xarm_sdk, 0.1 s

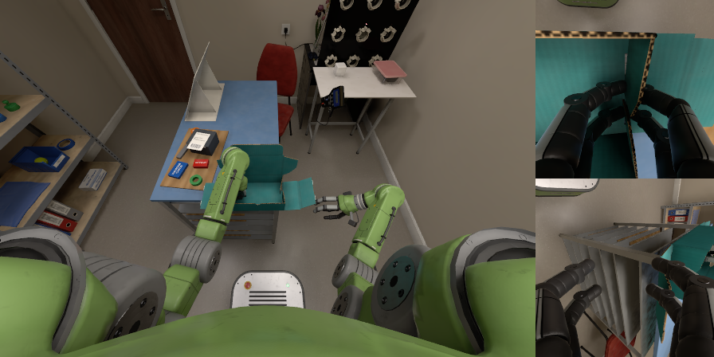R 403 -232 850, 8 72 -69, 6 68 73, 67, tips 19 -43 147, 18 40 147, -18 35 146, -18 -39 147. L 477 142 858, 1 14 -99, 0 99 14, 0, tips 19 9 146, 18 -4 145, -18 -5 145, -18 7 147. Base. Head 0 57. Camera 100 -1 1574, 54 0 -84, 0 -100 0
right.set_servo_cartesian([403.4, -232.2, 850.3, 133.4, 0.4, 174.2])
right.set_gripper_position(450)
right.move_thumb(18.5, -42.7, 146.9)
right.move_index(18.4, 40.0, 147.3)
right.move_middle(-18.4, 35.1, 146.3)
right.move_ring(-18.4, -39.0, 147.1)
left.set_servo_cartesian([476.9, 142.5, 857.9, 172.1, 0.7, 179.7])
left.set_gripper_position(0)
left.move_thumb(18.9, 8.8, 146.0)
left.move_index(18.4, -4.2, 144.8)
left.move_middle(-18.4, -5.3, 144.7)
left.move_ring(-18.4, 7.5, 146.8)
base.move(0.0, 0.0, 0.0)
head.move(0.1, 57.2)

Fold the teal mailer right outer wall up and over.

right.set_servo_cartesian([409.8, -215.3, 878.2, 135.4, 0.0, 177.2])
right.set_gripper_position(274)
right.move_thumb(18.5, -31.1, 145.3)
right.move_index(18.4, 26.5, 144.8)
right.move_middle(-18.4, 25.2, 144.3)
right.move_ring(-18.4, -25.5, 144.5)
left.set_servo_cartesian([474.9, 142.4, 852.2, 172.2, 0.0, 179.5])
left.move_thumb(19.7, -6.7, 138.0)
left.move_index(16.4, 16.3, 133.3)
left.move_middle(-20.4, 15.4, 134.1)
left.move_ring(-20.4, -18.5, 132.8)
base.move(0.0, 0.1, 0.0)
